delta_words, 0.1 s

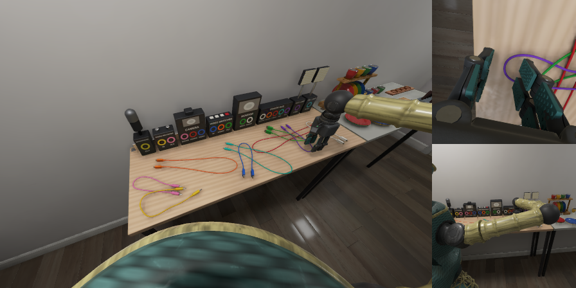R 478 507 491, 9 100 1, -21 0 98, 40. Base. Head 5 46. Camera 1410, 0 72 70, 100 0 0

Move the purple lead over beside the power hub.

R right 16 down 1 away 8 ccw 2 B500500500
